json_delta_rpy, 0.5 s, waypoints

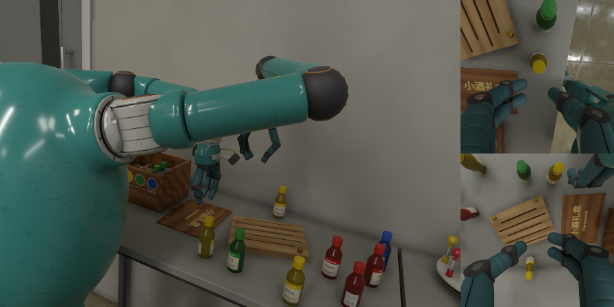R 393 -344 272, 0 0 -100, -1 100 0, 28, tips 0 -23 145, 12 22 146, -12 22 147. L 261 -259 173, -1 -1 -100, -100 -3 1, 28, tips 0 24 146, 12 -21 147, -12 -22 147. Base. Camera -456 -618 541, 88 37 -29, 42 -90 12

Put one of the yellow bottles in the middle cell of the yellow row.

{"right": {"position": {"x": 0.2, "y": 0.1, "z": 0.1}, "grip": 0.23, "thumb": {"thumb_x": 0.0, "thumb_y": -0.1, "thumb_z": 0.0}, "index": {"index_x": 0.0, "index_y": 0.1, "index_z": -0.1}, "middle": {"middle_x": 0.0, "middle_y": 0.1, "middle_z": -0.1}}, "left": {"position": {"x": -3.8, "y": -6.9, "z": -20.4}, "rotation": {"roll": -0.1, "pitch": -0.3, "yaw": -1.4}, "thumb": {"thumb_x": 0.0, "thumb_y": -0.2, "thumb_z": 0.0}, "index": {"index_x": 0.0, "index_y": -0.9, "index_z": -0.4}, "middle": {"middle_x": 0.0, "middle_y": -0.4, "middle_z": -0.4}}}
